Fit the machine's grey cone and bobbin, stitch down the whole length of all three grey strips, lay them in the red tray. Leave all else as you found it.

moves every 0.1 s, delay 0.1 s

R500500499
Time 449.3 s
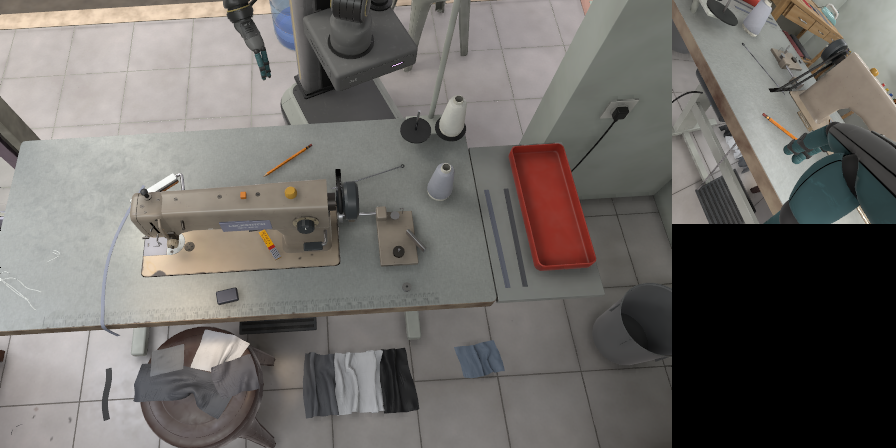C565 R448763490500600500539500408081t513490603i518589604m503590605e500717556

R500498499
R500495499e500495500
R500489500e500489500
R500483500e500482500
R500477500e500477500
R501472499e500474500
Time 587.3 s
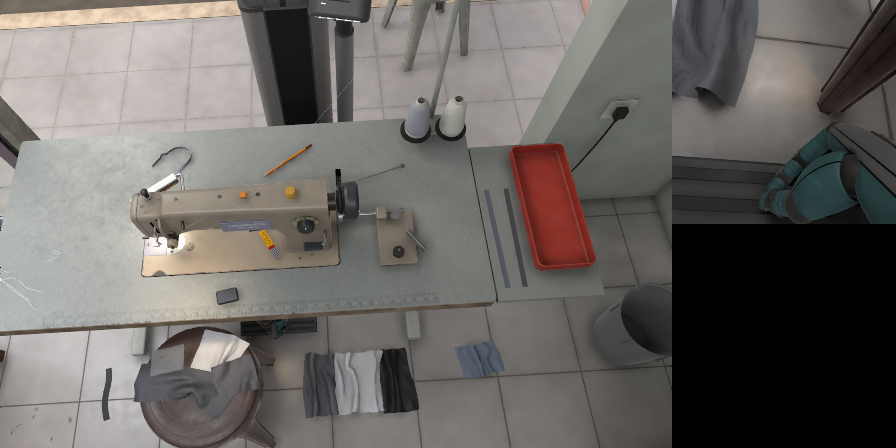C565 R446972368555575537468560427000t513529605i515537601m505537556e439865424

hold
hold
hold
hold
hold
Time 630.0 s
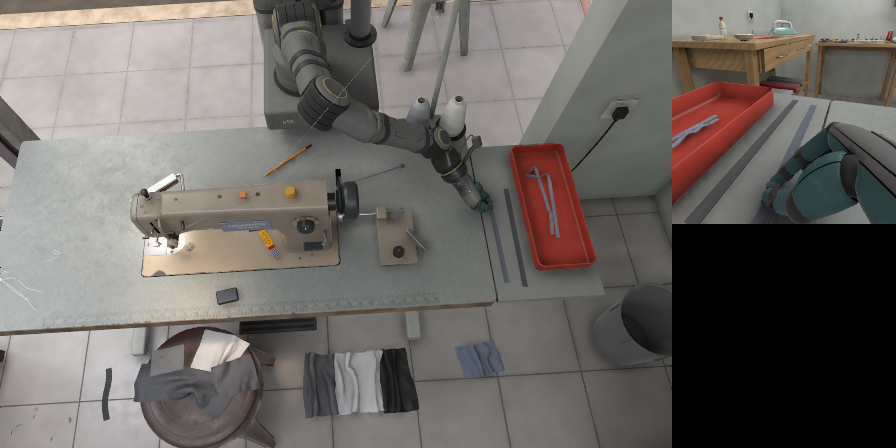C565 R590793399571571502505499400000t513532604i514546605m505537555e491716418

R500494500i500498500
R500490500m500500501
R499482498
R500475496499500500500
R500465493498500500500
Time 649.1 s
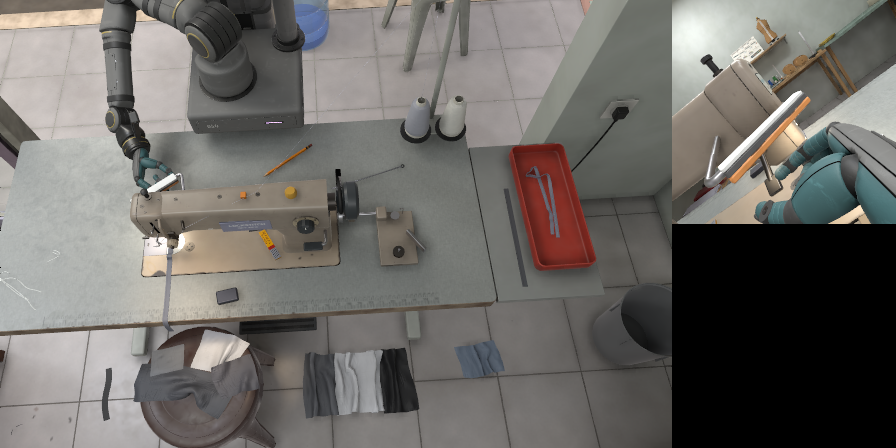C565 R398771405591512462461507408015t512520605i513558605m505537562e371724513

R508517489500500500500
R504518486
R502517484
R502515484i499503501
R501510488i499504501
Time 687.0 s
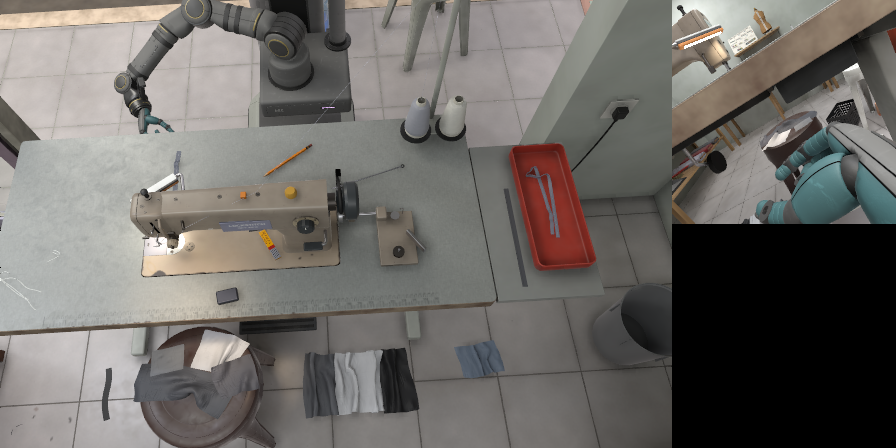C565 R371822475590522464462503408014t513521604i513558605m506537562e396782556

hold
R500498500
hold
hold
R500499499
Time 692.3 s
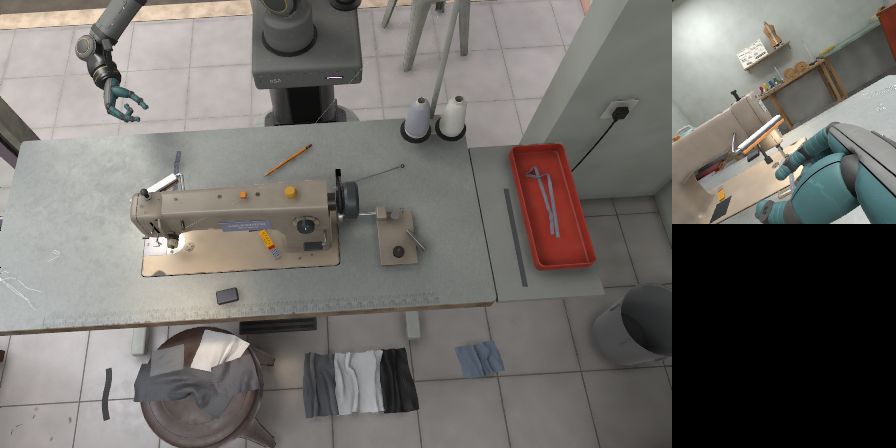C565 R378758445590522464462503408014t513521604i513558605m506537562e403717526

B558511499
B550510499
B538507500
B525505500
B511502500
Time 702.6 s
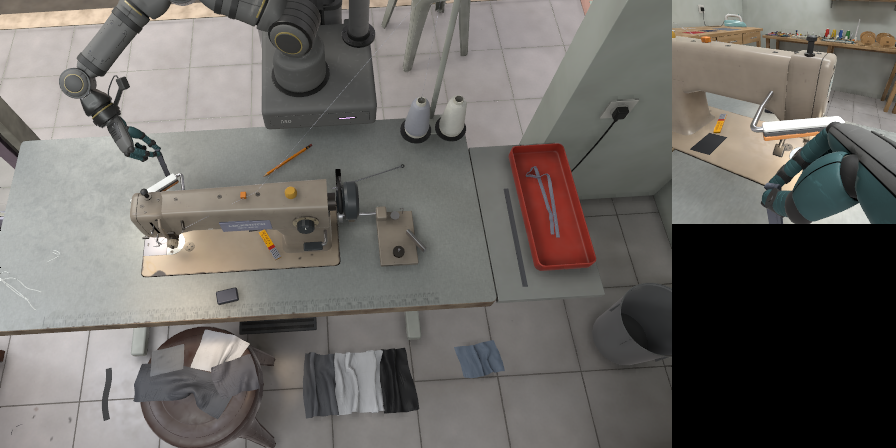C565 R390758421564577508507505400000t513531604i514545605m506537557e415698489

R502468499503499503500t500505499
R502482499m500500499
R501492499t500503499i500497499
R500498499500500500500m499500500
Rm500500501
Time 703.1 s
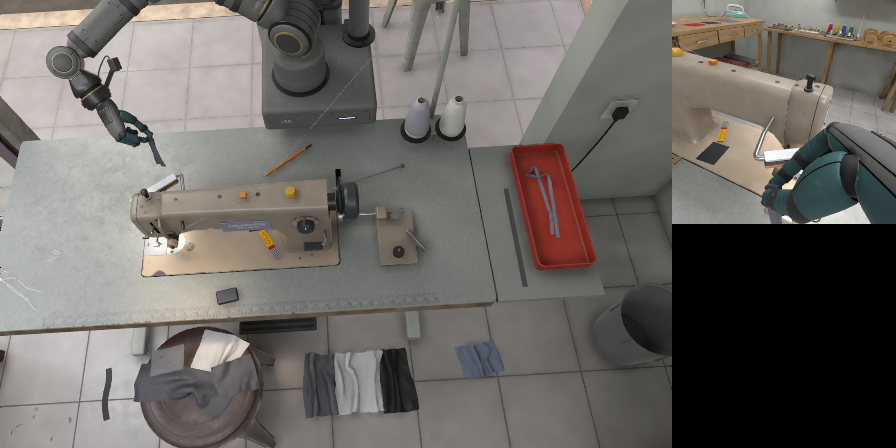C565 R391745421560579511508508401000t513532604i514545605m506537556e419690488

hold
Rm500500501
hold
hold
hold
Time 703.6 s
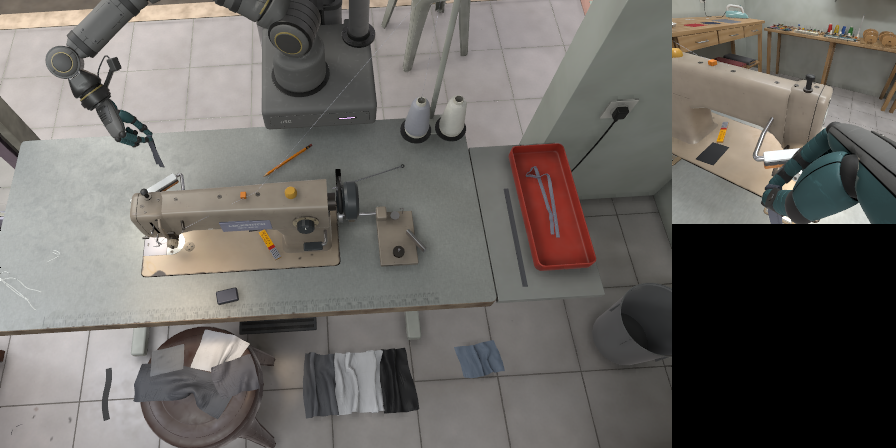C565 R391745421560579511508508401000t513531604i514545605m505537557e419690488

hold
hold
R509492496501499500500
R518483492502497500500
R531470486503495500500
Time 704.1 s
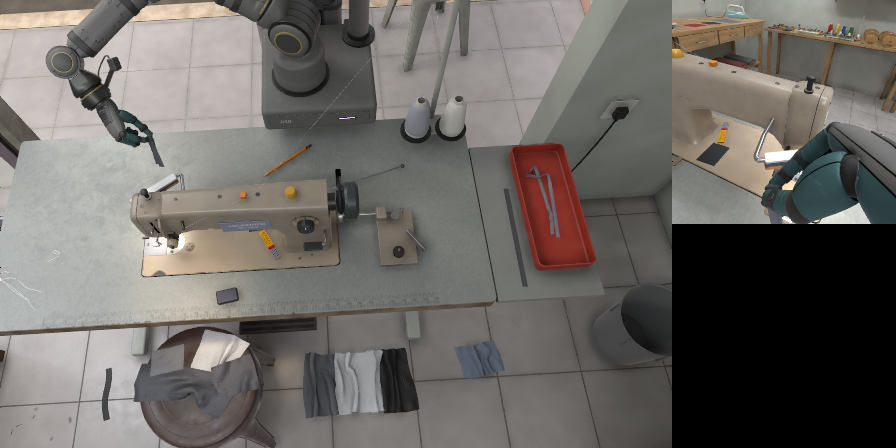C565 R392744420560579512508509401000t513531604i514545605m505537557e419690488

R539462482504493499500
R545457479505492499500
R548455478505492499500e520478489
R549456477505492498500e519480489
R549456476504493498500t500504499i500496499e518483488
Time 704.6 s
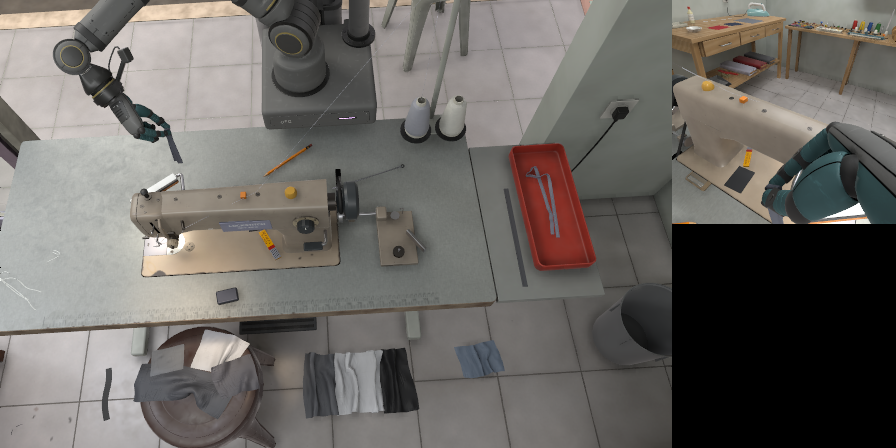C565 R411726412558578524519515403000t513531604i514545605m505537557e428679484

R549458474503495497500t500505499i501495499
R549459472502496497500i501495498m500500499
R549461469500498496500i501495498
R548463468499499495500t501506498i501494498
R548465466498500495500m500500499
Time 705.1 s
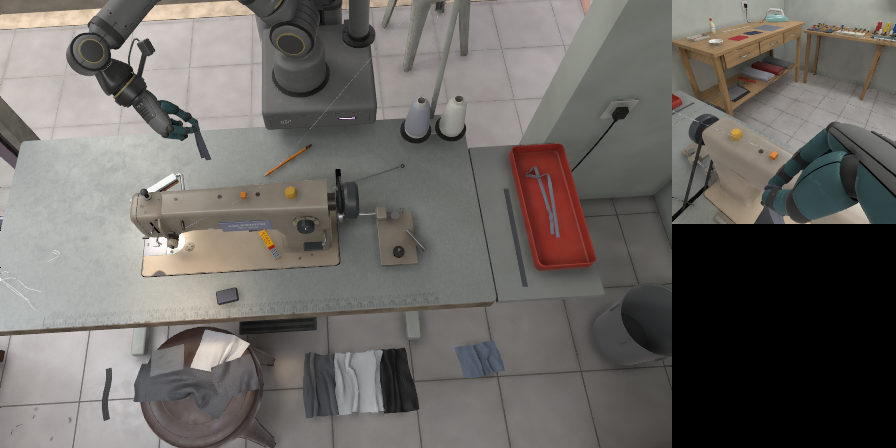C565 R430710402560575529526517405000t513531604i514544605m505537556e434673479

R548467465498501494500
R550470465497502494500i500496499
R552474466497502493500t500506498i500495498
R555479467497502492500i501495498
R558485468497501492500t500507498
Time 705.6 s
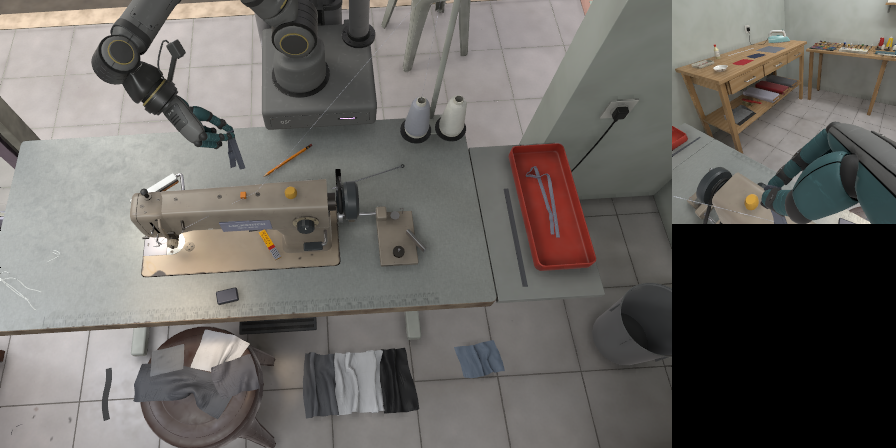C565 R451696387566570526525512404000t513531604i514544605m505537555e440670473

R560492470498501491500
R561498472499501491500e503501487
R562504474499501490500e501503486
R563508476499500489500
R563512478499500489500
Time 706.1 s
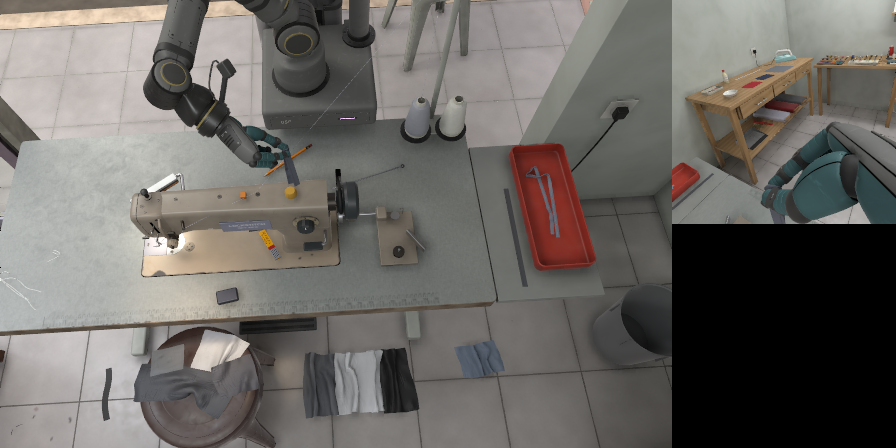C565 R478694375575561524526506404000t513531604i514544605m505537555e442670467

R563514479500499489500
R563514479500499490500
R564514479500499489500
R564515479500500489500
R564515479500500489500
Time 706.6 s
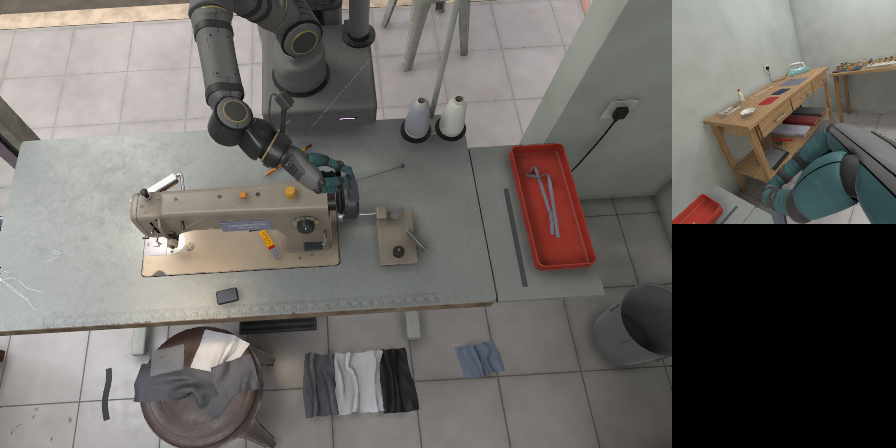C565 R505699366583549526529502404000t513531604i514544605m505537555e443673457

R563515479499500490500
R563515478499500490500
R563515480499500490500
R564516482499500491500
R565517487498500493500
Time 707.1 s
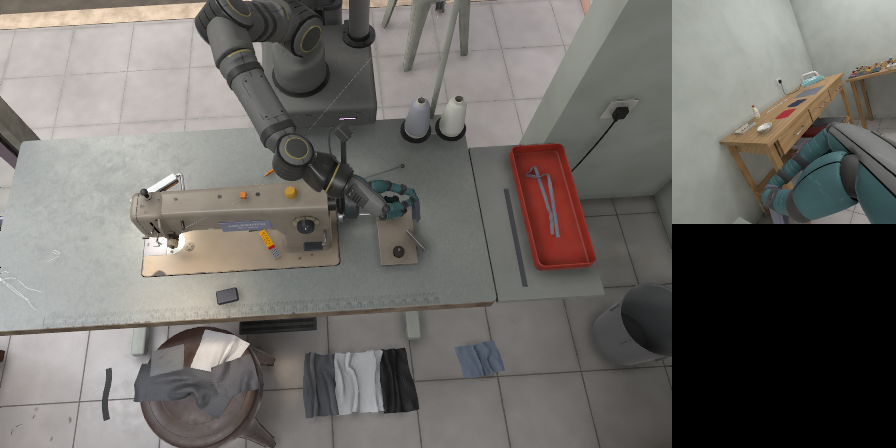C565 R533705357590536527530497405000t513531604i514544605m505537555e446682440

R565519492497501495500
R564521500495501498500
R563523507493502501500
R561524515492503504500
R559525522491503507500
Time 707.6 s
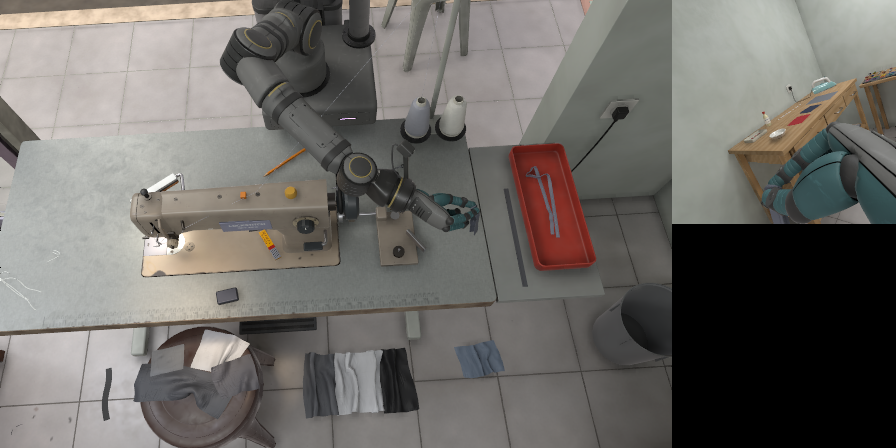C565 R561713356591533524529490405000t513531604i514544605m505537555e456691427

R557526528490504509500
R555526532489504511500t500505499
R554526534488504512500t500504499i500496499
R553526534488504512500m500500501
R553525534488504512500
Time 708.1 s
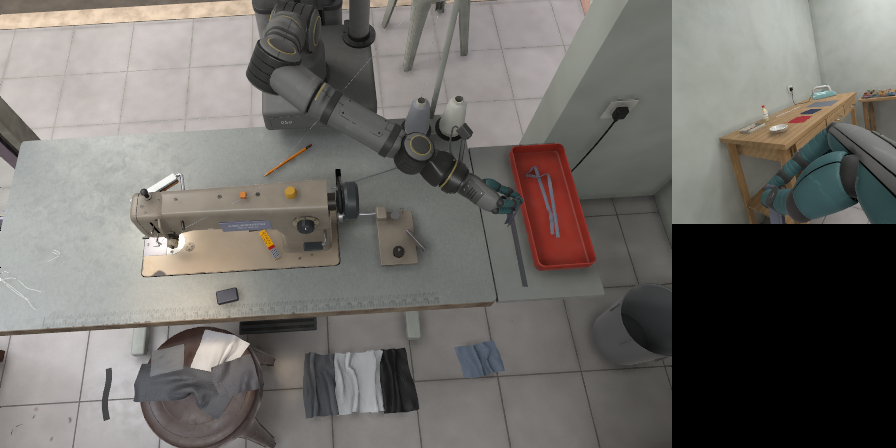C565 R585725368586549513526480406000t513531605i514545605m505537555e468694424

R553526535489504512500m500500502
R553526535489504513500
R553526535489504513500
R553525534488504512500t500505499e560505518
R553525535488504512500i501495498e559513519
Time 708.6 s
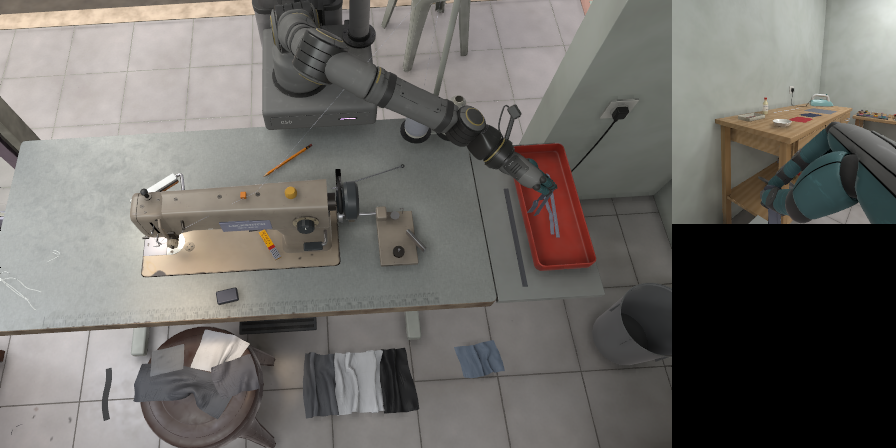C565 R608737382576565499526469408000t513531605i514545606m505537557e490692427

R551526534489504511500t500506498i501494498m500500499
R548524532490504511500t500507498i501493498
R539520527492503509500m500500498
R529514520494502507500
R516508511496501504500i501494498
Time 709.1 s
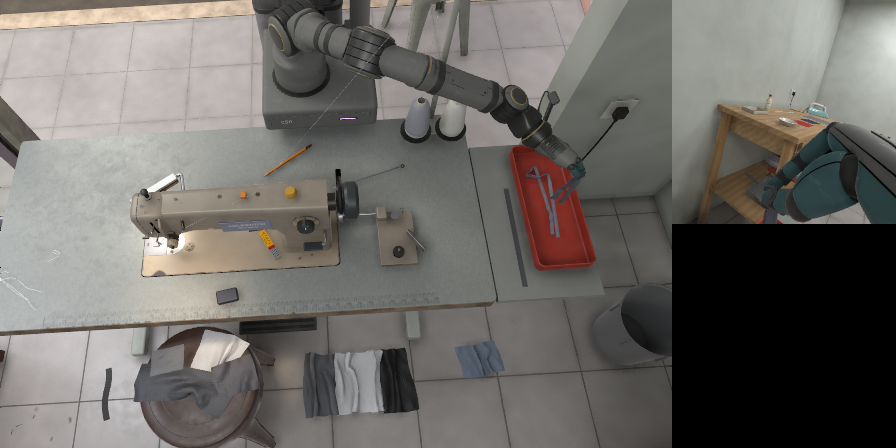C565 R628748395564575485527460412000t513531605i514544606m505537556e514699436

R506503504t500506498i501495498
Rm500500501
R499499500
Rm500500502
hold
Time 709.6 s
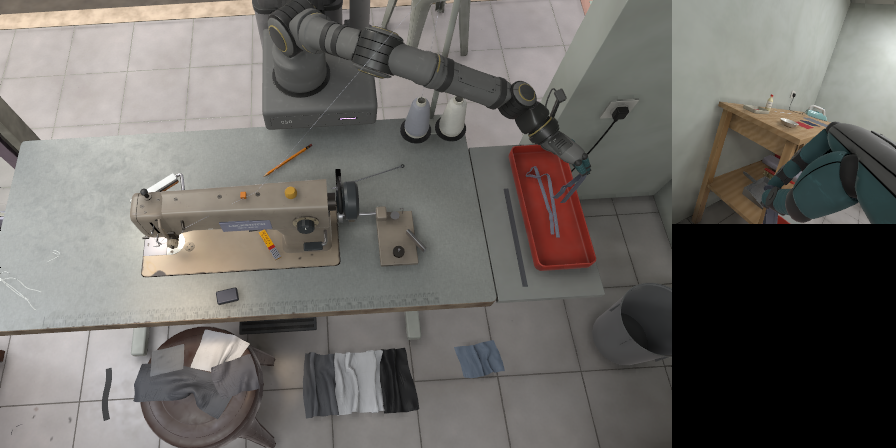C565 R631749397562576483527458413000t513531605i514544605m505537556e519702439

hold
R498498499
hold
hold
hold
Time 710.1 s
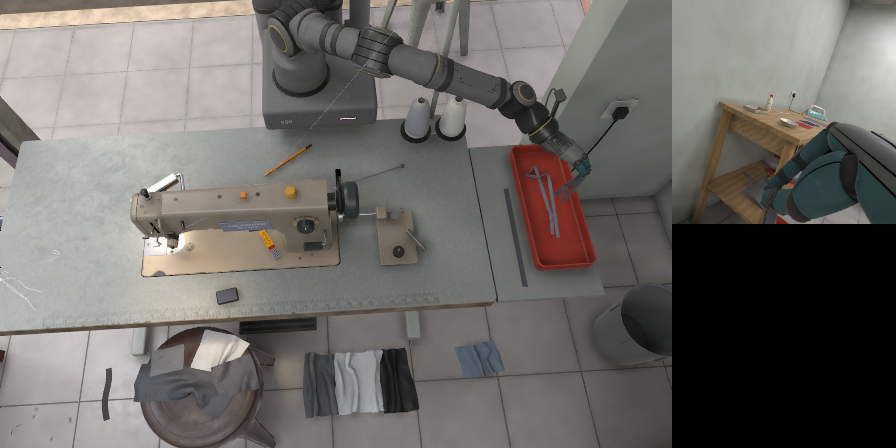C565 R631749396563576483527458413000t513531605i514544605m505537557e518702438

hold
R499499500
hold
hold
hold
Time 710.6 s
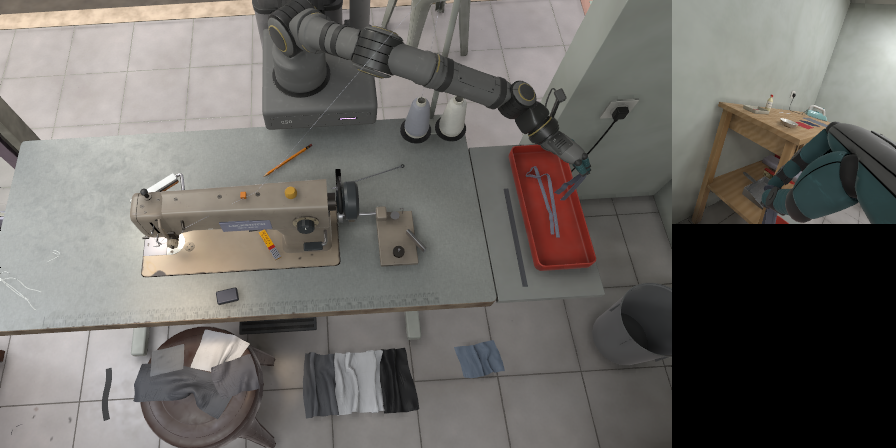C565 R631749396563576483527458413000t513531605i514544605m505537557e518702438

R499499500
hold
hold
hold
hold
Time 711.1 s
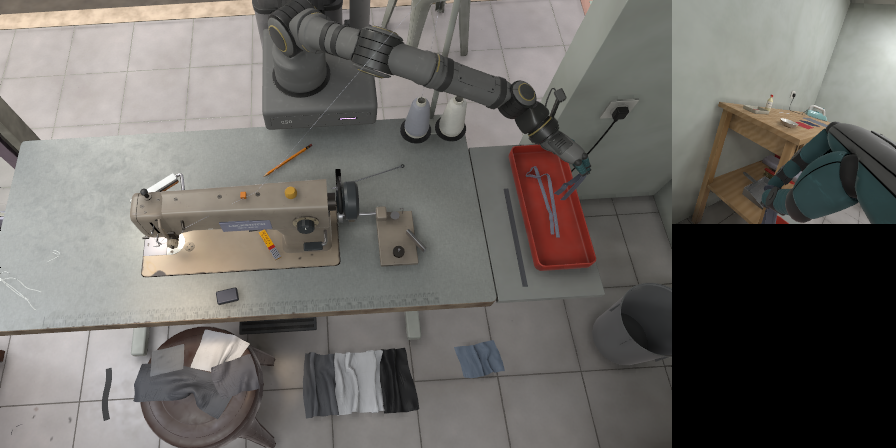C565 R631749397563576483527458413000t513531605i514544605m505537557e518702438

hold
hold
hold
hold
R499511500
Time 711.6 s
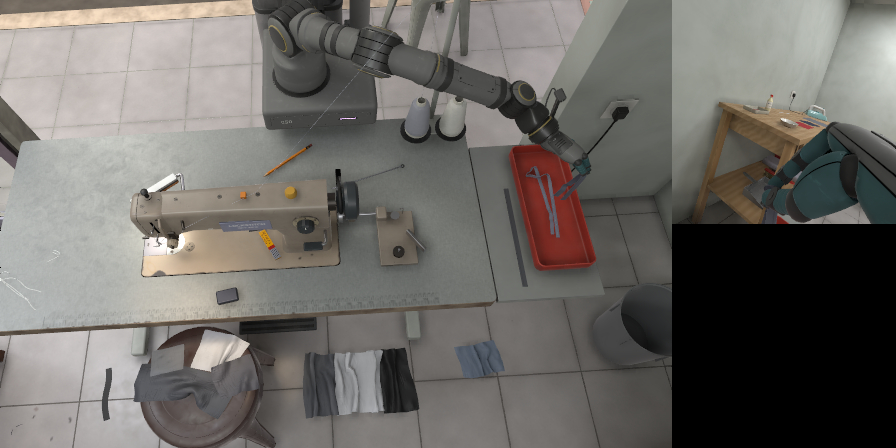C565 R631749397563576483527458413000t513531605i514544605m505537557e518702438

R499523501
R498539504502500501500
R498546509503500502500
R498548518506500504500
R498544527509500506500
